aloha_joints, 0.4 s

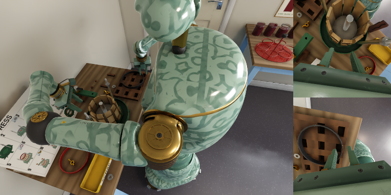R joints 19 78 -45 127 87 -88 -39, 298 -362 886, 1 0 -100, -93 -37 -1, 31. L joints 95 11 -105 59 149 -101 101, 513 54 1005, -31 -15 -94, -44 90 0, 50. Torso joints 386. Base. Camera 25 366 1628, 21 -56 -80, -96 -27 -6
[1.664, 0.185, -1.840, 1.023, 2.596, -1.757, 1.761, 0.45, 0.333, 1.361, -0.786, 2.210, 1.511, -1.529, -0.680, 0.28, 0.386, 0.000, 0.000, 0.000]

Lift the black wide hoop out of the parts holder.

[1.665, 0.186, -1.840, 1.023, 2.596, -1.757, 1.761, 0.45, 0.299, 1.304, -0.810, 2.132, 1.431, -1.478, -0.727, 0.28, 0.386, 0.000, 0.000, 0.000]
